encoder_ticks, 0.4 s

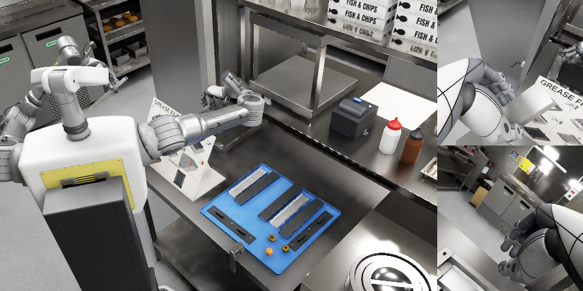R joints 40 68 -43 68 131 -40 -67, 718 -484 1009, 30 24 -92, 68 62 38, 14, tips 16 36 134, 26 66 135, 7 65 135, -11 45 68. L joints 67 23 -33 105 69 -98 80, 608 -71 1267, -43 -44 -79, -90 22 37, 37, tips 14 -24 134, 25 -76 135, 7 -77 135, -11 -47 60. Torso joints 868. Base. Camera -872 -223 2113, 75 -14 -65, -22 -97 -5
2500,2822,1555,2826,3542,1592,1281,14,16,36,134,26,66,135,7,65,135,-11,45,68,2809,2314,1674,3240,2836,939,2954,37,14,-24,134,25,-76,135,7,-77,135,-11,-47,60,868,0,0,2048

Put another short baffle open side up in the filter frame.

2512,2865,1602,2932,3604,1529,1275,14,16,36,135,26,66,135,7,66,135,-11,44,70,2762,2303,1753,3211,2920,954,3032,22,14,-47,129,25,-66,133,7,-65,130,-11,-46,60,867,0,0,2048
